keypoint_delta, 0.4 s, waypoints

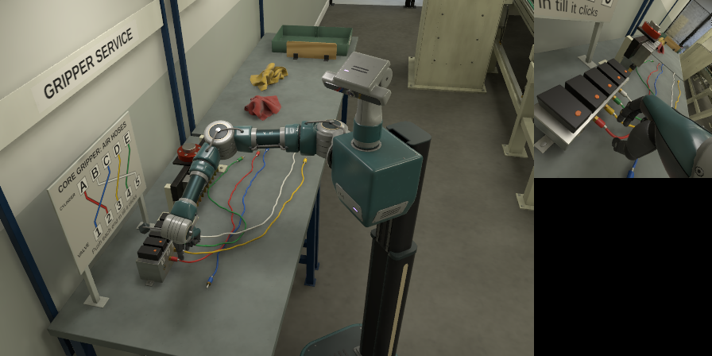R -314 1076 1107, -9 100 1, 7 0 100, 28, tips 15 25 124, 24 69 125, 6 69 125, -10 40 66, -21 39 59. Base. Camera 1164, -2 58 81, 100 4 0

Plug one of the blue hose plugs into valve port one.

R531495493523500492478500494t500499500i500501499m500500501r500500500l500500500 B500500500
